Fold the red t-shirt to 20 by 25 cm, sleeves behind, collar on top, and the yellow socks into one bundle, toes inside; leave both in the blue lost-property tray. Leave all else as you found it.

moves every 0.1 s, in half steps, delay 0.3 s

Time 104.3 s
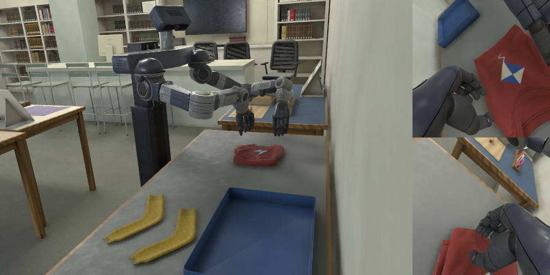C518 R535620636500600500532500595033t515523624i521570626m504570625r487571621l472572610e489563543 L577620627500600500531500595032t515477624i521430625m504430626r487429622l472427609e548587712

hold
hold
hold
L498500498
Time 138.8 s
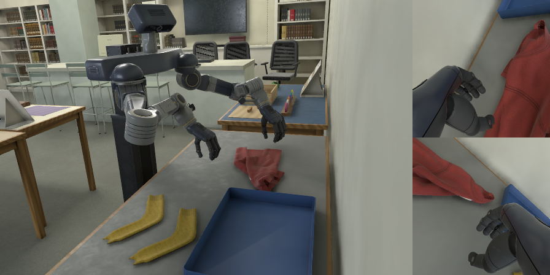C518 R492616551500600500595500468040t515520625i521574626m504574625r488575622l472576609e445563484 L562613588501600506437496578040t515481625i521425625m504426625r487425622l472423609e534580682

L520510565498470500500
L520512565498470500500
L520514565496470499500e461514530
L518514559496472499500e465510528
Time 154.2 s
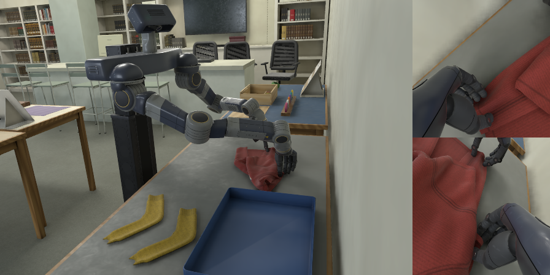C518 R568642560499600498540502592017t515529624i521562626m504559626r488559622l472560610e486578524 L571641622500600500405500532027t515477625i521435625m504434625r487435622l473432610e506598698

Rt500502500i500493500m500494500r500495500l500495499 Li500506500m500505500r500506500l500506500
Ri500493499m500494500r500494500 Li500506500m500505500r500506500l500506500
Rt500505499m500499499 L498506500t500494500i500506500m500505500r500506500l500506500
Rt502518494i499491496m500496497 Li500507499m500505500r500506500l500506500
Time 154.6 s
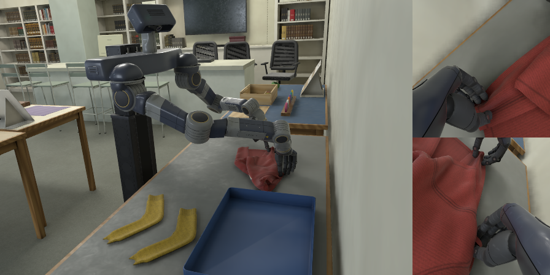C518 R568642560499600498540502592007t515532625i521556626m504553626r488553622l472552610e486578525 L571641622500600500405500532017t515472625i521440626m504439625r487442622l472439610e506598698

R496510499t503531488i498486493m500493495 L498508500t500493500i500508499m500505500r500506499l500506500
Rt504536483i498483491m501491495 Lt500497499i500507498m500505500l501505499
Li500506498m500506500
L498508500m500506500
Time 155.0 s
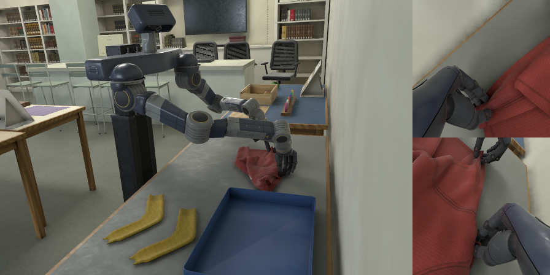C518 R568642560499600497540503592000t515534625i521549625m504549625r488548622l472549609e486578525 L571641622500600500405500532009t515469625i521446626m504445625r487449622l472446610e506598698

Lt501493498i500502499m500501499
Rt504532484 Lt502479494i499508497m501503497
Lt503467488i498514494m501506496
L498506500t505462483i498519491m501509495
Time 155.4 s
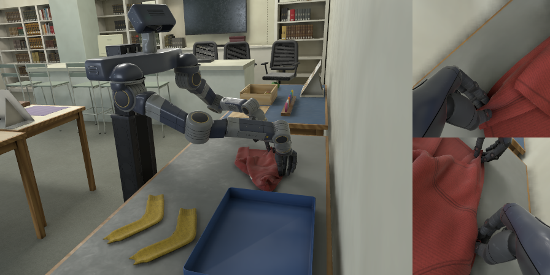C518 R568642560499600497540503592000t515538624i520551625m507549625r488547622l472549609e486578524 L571641621500600500405500532006t515470625i521450625m504450626r487453621l473451609e506598698

hold
hold
Lm500510495
R496510501 L498508500t504464483
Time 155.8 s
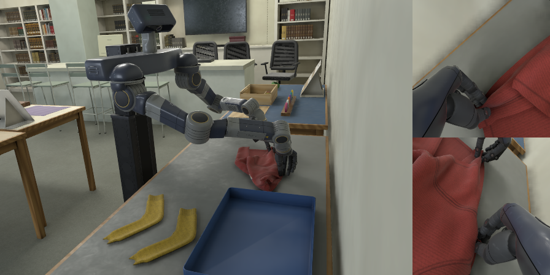C518 R568642560499600497540503592000t515538624i521551625m507549625r488547622l472549609e486579524 L571641621500600500405500532003t514467625i518448626m504449625r487453621l473451609e506598698

Li498521490
hold
L500506500
hold
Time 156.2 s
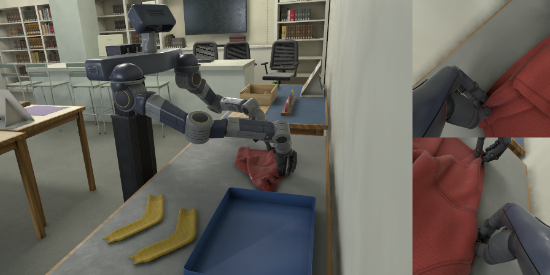C518 R568642560499600498540502592000t515538624i521551625m507549625r488547622l472549609e486579524 L571641622500600500405500532002t515466624i521448626m503449625r487453621l473451609e506598698

L498508500m502511495
hold
hold
L500506500
hold
L498506500
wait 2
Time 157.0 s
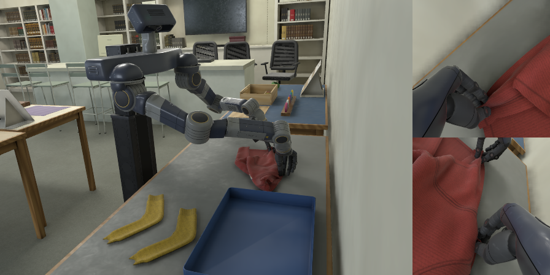C518 R568642560499600498540502592000t515538624i521551625m507549625r488547622l472549609e486579524 L571641622500600500405500532002t515466624i521449626m502449625r487453621l473451609e506598698

hold
R500502498500502500500 L498504500
R503496495502504500500 L498498500
R509484492502506500500 L498492500
R510470488502508500500 L498486500
R507460486504510499500 L498480500
R505456483504512497500 L496478501
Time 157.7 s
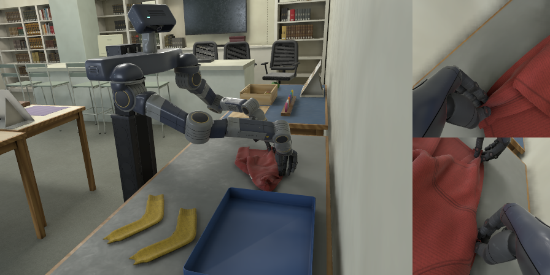C518 R569642559499600498541502591000t516538624i521551625m507549625r488547622l472549609e486578524 L571641622500600500405500532002t515466624i521448626m502449626r487453621l473451609e506598698

R503456483504518497500 L496480499
R501456484504524497500 L498484498
R498456482504528497500 L498486500
R496458482502528498500e475484460 L498486500
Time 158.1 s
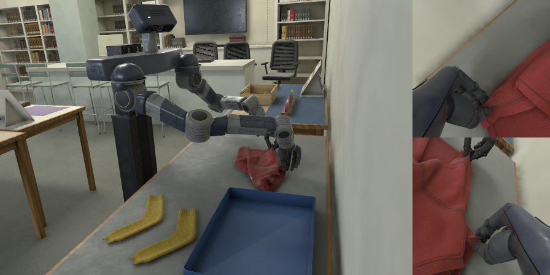C518 R571634557500600500548500588000t515538624i521551625m507549625r488547622l472549609e486576521 L571638622500600500405500532002t515466624i521448626m502449626r487453621l473451609e507597698

R494458483501526496500e478480462 L498486500
R494456481503526495500 L498488500
R494456479504528497500 L496490501
R494458481504528497500 L496488499
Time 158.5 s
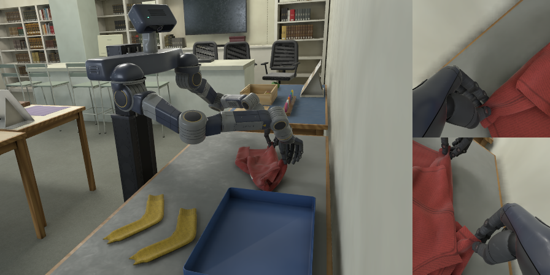C518 R571625553502600502564498577000t515538624i521551625m507549625r488547622l472549609e481574512 L571635622500600500405500532002t515466624i521448626m502449626r487453621l473451609e508596699

R494458481504526497500 L498488500
R494456481504526497500 L498488500
R492456483504526497500e483472477 L496488501
R490456484502528498500e485466479 L496486499
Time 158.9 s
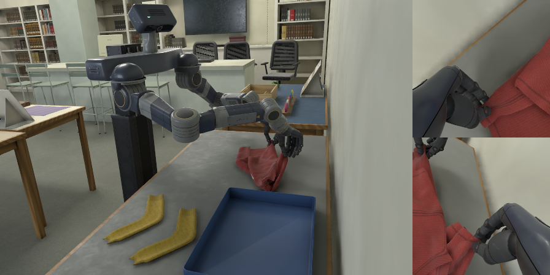C518 R571616549505600503578494562000t515538624i521551625m507549625r488547622l472549609e476570505 L571632622500600500405500532002t515466624i521448626m502449626r487453621l473451609e508595699

R489456484501528496500e486468480 L496486501500500498500
R487456486501526496500e482470481 L496486501499500496500
R485456487501526496500e482468483 L496484501
R483456489501526496500 L496484501500500498500
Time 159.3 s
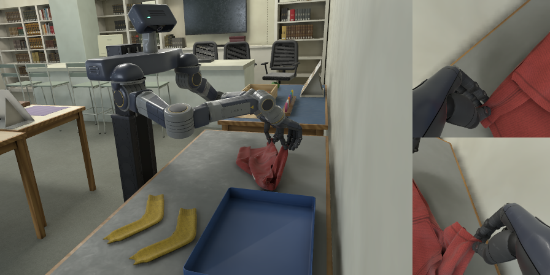C518 R570606545508600504589491545000t515538624i521550625m507550625r488547622l472549609e472564500 L571630622500600500405500532002t515466624i521448626m502449626r487453621l473451609e509594699

R481456490501526496500 L496484501500500498500
R480456490501526496500 L496484501499500496500
R478456490501526496500 L496484501
R476456493500526498500e486462493 L496484503
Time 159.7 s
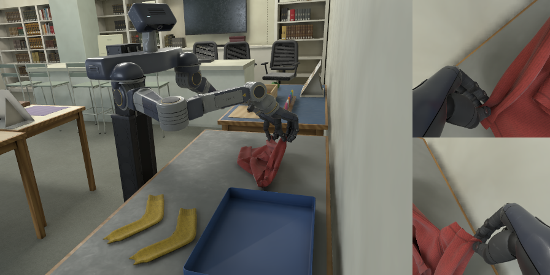C518 R567597542512599503596488526000t515539624i521550625m507550626r488547622l472549609e468557496 L570627622502600500405502532002t515466624i521448626m502449626r487453621l473451609e509593700

R476460493500524498500e491464496 L496484501498500498500t504464483e507494505
R480466494502520498500e491476496 L498486500
R485472495502514498500e493480497 L498488500500500498500
R487482497500510498500 L496494501
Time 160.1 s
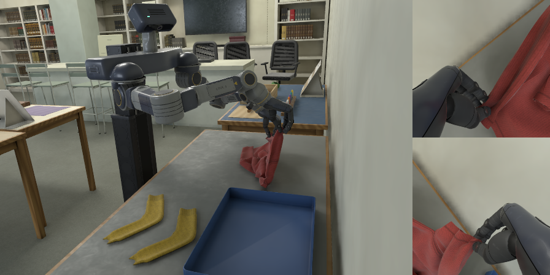C518 R564589540515599501598485509000t515539624i521550625m507550626r488547622l472549609e464550493 L570624622503600499405503532002t515466624i521448626m502449626r487453621l473451609e509593700

L498496500
R496496501500502500500
hold
hold
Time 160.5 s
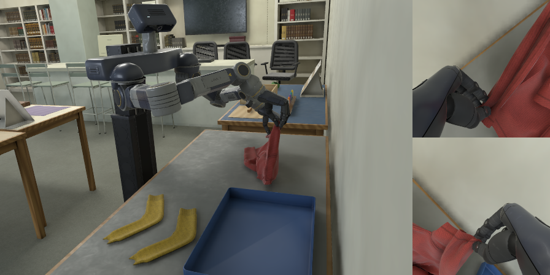C518 R560582539517599499598483495000t515539624i521550625m507550626r488547622l472549609e463545492 L570621622504600498405505532002t515466624i522448626m502449626r487453621l473451609e509591701

R498498498
hold
hold
hold
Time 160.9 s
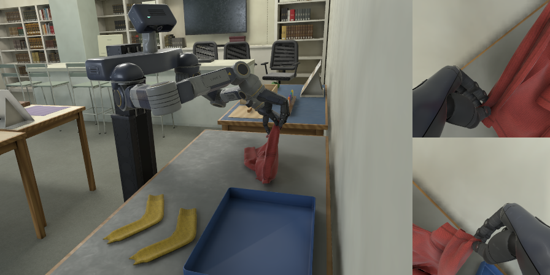C518 R560581539517599499598483494000t515539624i521550625m507550626r488547622l472549609e463545493 L570621623504600498405505532002t515466624i522448626m502449626r487453621l473451609e509591701

hold
hold
hold
hold
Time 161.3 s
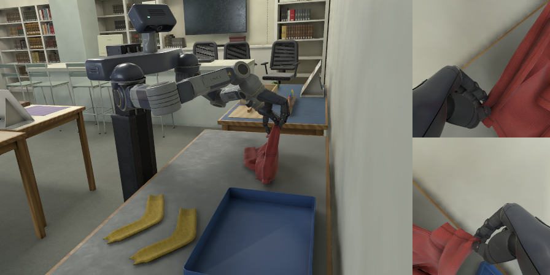C518 R560581539517599499598483494000t515539624i521550625m507550626r488547622l472549609e463545493 L570621623504600498405505532002t515466624i522448626m502449626r487453621l473451609e509591701

hold
hold
hold
hold
hold
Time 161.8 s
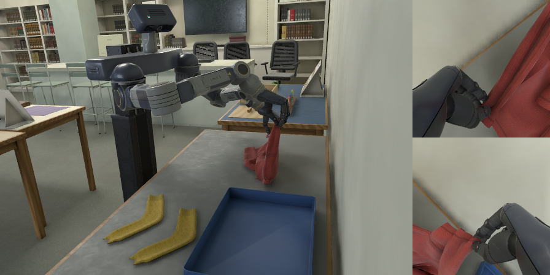C518 R560581539517599499598483494000t515539624i521550625m507550626r488547622l472549609e463545493 L570621623504600498405505532002t515466624i522448626m502449626r487453621l473451609e509591701

hold
hold
hold
hold
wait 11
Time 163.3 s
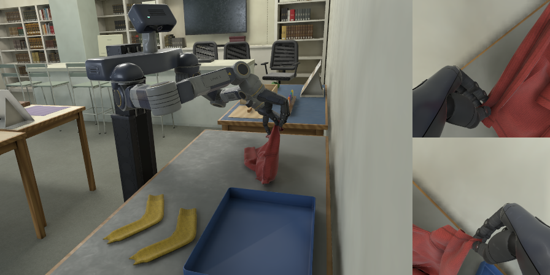C518 R560581539517599499598483494000t515539624i521550625m507550626r488547622l472549609e463545493 L570621623504600498405505532002t515466624i522448626m502449626r487453621l473451609e509591701

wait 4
R494492499500500498500 L496490501500498498500
R491484498 L493480504
R487476497499502496500 L491468506499500496500
R483468497499502494500 L489458508499500494500
R481460498498502492500 L486450511499498494500i497522490
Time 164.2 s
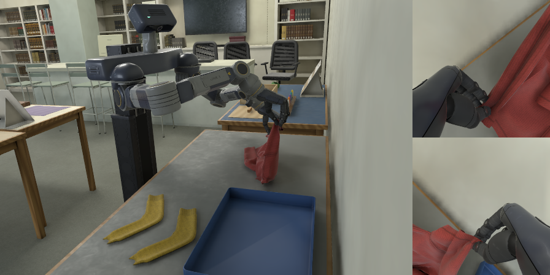C518 R560581539517598499598483494000t515539624i521550625m507550626r488547622l472549609e462544492 L570621623505600498405505531002t515466624i522448626m502449626r487453621l473451609e509591701

R479458496498504492500 L484446511499498494500
R477456497501504494500e480478494 L484442511499498494500t504464483e506474511
R477456497501502494500 L484442510499498494500e509472512
R477456497498502492500 L484442510499498494500e508474511
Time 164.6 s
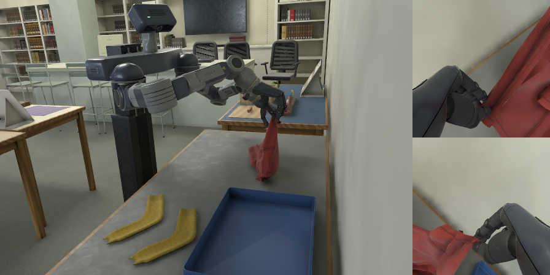C518 R557573538522598498597478492000t515539624i521550625m507550626r488547622l472549609e460542491 L568611625509600497405510530002t515465624i522448626m502449626r487453621l473451609e509589703

R477456497498504492500 L484442511499498494500t504463483m503512494e508476509
R475456499499504494500 L484442511499498494500e508474509
R475458499499502494500 L484442510499498494500e510472510
R475456499498502492500e489498496 L482442510499500494500e508472507
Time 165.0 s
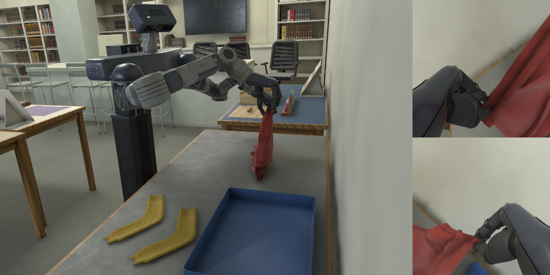C518 R552564538527596497596472490000t515539624i521550625m507550626r488547622l472549609e455538490 L565598627514599496405514529002t515465625i522448626m502449626r487453621l473451609e510584705

R475456499498504492500e495512495 L481444508499500494500e508472507
R474458501501504494500e495506497 L481444508498498492500e508470507
R474458501499502494500e498506498 L481444508498498492500e509468504
R474456501498502492500e502512498 L479442508499498494500
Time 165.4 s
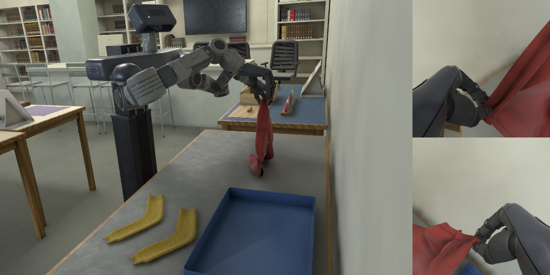C518 R548555538532595496594467488000t515539624i521550625m507550626r488547622l472549609e452535489 L562585629518598495406519528002t516465625i522448626m508448627r487453621l473451609e512578707

R474456501498502492500e500506498 L479444506497498495500
R474458501498502492500e500504498 L479444506496498491500
R472458504498502490500e504510499 L479444506498498488500
R472458504498502490500e502506500 L477444507498500490500
